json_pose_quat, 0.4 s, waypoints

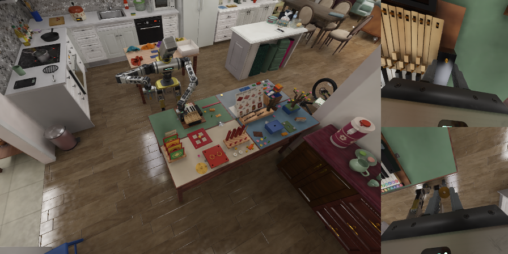R 351 -270 281, 0 0 -100, 0 -100 0, 25. L 528 0 66, 0 0 -100, 6 -100 0, 36. Base. Camera 1614 -348 1407, -55 23 -80, 36 93 3
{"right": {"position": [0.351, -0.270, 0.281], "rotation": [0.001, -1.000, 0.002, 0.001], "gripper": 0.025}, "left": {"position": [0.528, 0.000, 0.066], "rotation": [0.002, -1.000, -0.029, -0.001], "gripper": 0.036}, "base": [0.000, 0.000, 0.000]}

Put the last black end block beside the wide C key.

{"right": {"position": [0.350, -0.270, 0.282], "gripper": 0.000}, "left": {"position": [0.527, -0.001, 0.059], "gripper": 0.000}}
